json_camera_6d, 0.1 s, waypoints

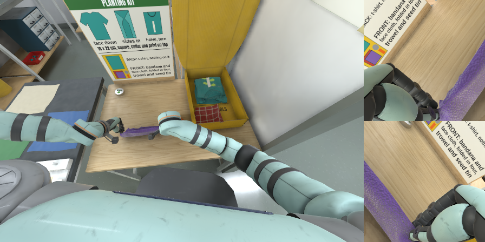R -78 23 608, 1 51 86, -30 -82 49, 0, tips 13 33 106, 18 43 106, 3 42 105. L -289 44 598, 1 51 86, -8 86 -51, 0, tips 12 -32 105, 17 -43 106, 4 -41 105. Base. Head 7 55. Camera 1411, -1 -51 -86
{"right": {"position": [-0.078, 0.023, 0.608], "rotation": [-0.953, 0.263, -0.149, -0.302, -0.816, 0.493], "gripper": 0.000, "thumb": [0.013, 0.033, 0.106], "index": [0.018, 0.043, 0.106], "middle": [0.003, 0.042, 0.105]}, "left": {"position": [-0.289, 0.044, 0.598], "rotation": [0.997, 0.065, -0.048, -0.080, 0.859, -0.506], "gripper": 0.000, "thumb": [0.012, -0.032, 0.105], "index": [0.017, -0.043, 0.106], "middle": [0.004, -0.041, 0.105]}, "base": [0.000, 0.000, 0.000], "head": [0.116, 0.968]}

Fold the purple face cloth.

{"right": {"position": [-0.077, 0.032, 0.608], "rotation": [-0.952, 0.267, -0.151, -0.306, -0.814, 0.493], "gripper": 0.000, "thumb": [0.014, 0.047, 0.101], "index": [0.017, 0.033, 0.102], "middle": [0.004, 0.038, 0.103]}, "left": {"position": [-0.288, 0.053, 0.597], "rotation": [0.997, 0.065, -0.048, -0.080, 0.856, -0.512], "gripper": 0.000, "thumb": [0.014, -0.045, 0.100], "index": [0.017, -0.034, 0.102], "middle": [0.004, -0.040, 0.104]}, "base": [0.000, 0.000, 0.000], "head": [0.116, 0.968]}
